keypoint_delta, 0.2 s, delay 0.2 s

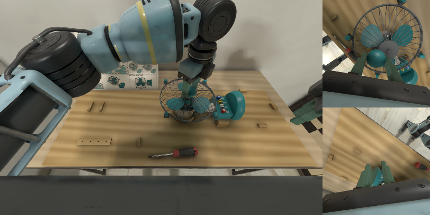R 401 289 173, 0 100 1, -71 1 -70, 26. L 101 296 288, -1 100 -1, 70 1 71, 47. Base. Head 0 55. Camera 518, 0 82 58, 100 0 0

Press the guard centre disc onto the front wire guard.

R500500500 L530503514495500494509501508 B500500500
